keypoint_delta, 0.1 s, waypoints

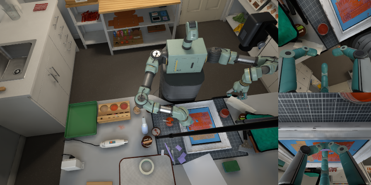R 295 1238 476, 35 94 3, 38 -17 91, 1, tips 0 -8 146, 6 1 145, -10 7 147. L 615 1060 620, 0 100 0, -100 0 -10, 44, tips 0 30 133, 26 -15 133, -26 -15 133. Base. Camera 1280, -6 84 53, 100 7 0

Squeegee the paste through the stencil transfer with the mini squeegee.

R515485505497501496502499509t500515491i481491486m522486484 L500501500495499500504500500t500500500i500500500m500500500 B500500500
